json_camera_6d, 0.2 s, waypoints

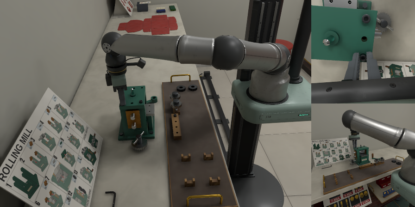R -124 -11 986, 7 83 55, 17 54 -83, 12. Base. Camera 718, -7 -83 -56
{"arm": {"position": [-0.124, -0.011, 0.986], "rotation": [0.984, -0.149, 0.101, 0.166, 0.538, -0.826], "gripper": 0.012}, "base": [0.000, 0.000, 0.000]}

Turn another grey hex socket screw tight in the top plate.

{"arm": {"position": [-0.125, -0.011, 0.986], "rotation": [0.984, -0.149, 0.102, 0.167, 0.540, -0.825], "gripper": 0.024}, "base": [-0.001, 0.000, 0.000]}
